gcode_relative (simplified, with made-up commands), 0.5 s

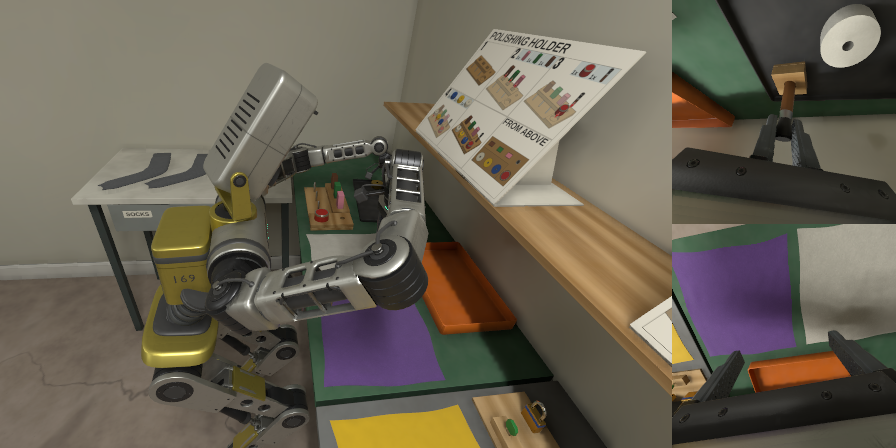R 394 -85 185, 0 0 -100, 0 100 0, 110. L 624 313 91, 51 -34 -79, 56 83 0, 19. Base. Camera 95 -673 661, 22 80 -55, 97 -22 8

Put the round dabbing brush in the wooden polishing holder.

T2 G91 G1 X-93.7 Y-8.3 Z27.1 A0.1 B0.0 C-6.0 S9.3
